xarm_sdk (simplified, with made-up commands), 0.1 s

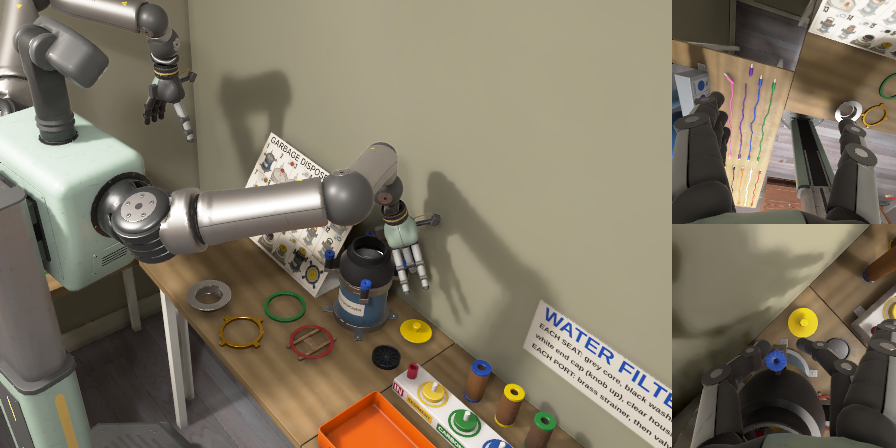R 639 -466 200, 27 -29 -92, -76 -65 -2, 30, tips 0 -25 145, 23 101 131, 0 22 147, -23 101 131. L 476 235 349, 0 0 -100, 0 -100 0, 126, tips 0 76 145, 23 -74 147, 0 -74 147, -23 -74 147. Base. Camera -437 -1033 1201, 64 48 -60, 64 -76 7
right.set_servo_cartesian([638.6, -465.9, 199.7, -179.0, -23.4, -49.9])
right.set_gripper_position(199)
right.move_thumb(0.0, -25.0, 144.8)
right.move_index(23.0, 100.9, 130.8)
right.move_middle(0.0, 22.2, 146.7)
right.move_ring(-23.0, 101.1, 130.6)
left.set_servo_cartesian([476.1, 234.7, 348.8, 179.8, 0.2, 0.0])
left.set_gripper_position(850)
left.move_thumb(0.0, 75.7, 144.9)
left.move_index(23.0, -74.0, 146.6)
left.move_middle(0.0, -74.0, 146.6)
left.move_ring(-23.0, -74.0, 146.6)
base.move(0.0, 0.0, 0.0)

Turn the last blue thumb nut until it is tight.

right.set_servo_cartesian([651.5, -445.1, 199.7, -179.0, -23.5, -49.9])
right.set_gripper_position(172)
right.move_thumb(0.0, -21.0, 143.9)
right.move_index(23.0, 103.2, 128.4)
right.move_middle(0.0, 22.3, 146.8)
right.move_ring(-23.0, 102.6, 129.1)
left.set_servo_cartesian([476.7, 235.5, 348.4, 179.7, 0.3, 0.0])
base.move(-0.2, -0.2, 0.0)
